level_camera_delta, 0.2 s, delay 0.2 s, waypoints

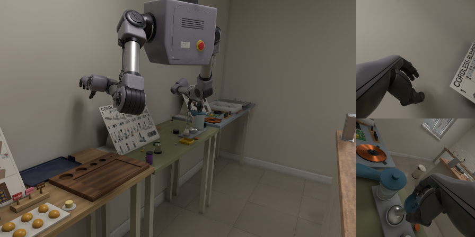R 145 435 1892, 0 100 0, 99 0 10, 47, tips 15 13 124, 23 74 125, 5 77 125, -12 43 55, -28 40 51. L -446 248 1375, -40 74 54, 28 66 -70, 40, tips 15 -19 124, 23 -74 125, 5 -75 125, -13 -75 122, -34 -75 109. Base. Camera 1393, 1 26 97, 100 -6 0

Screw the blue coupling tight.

R500499499499500500503t500499500i500501500m500501500r500500500l500500500 L500500499500500500499t500500500i500500500m500501500r500500500l500500500 B500500500
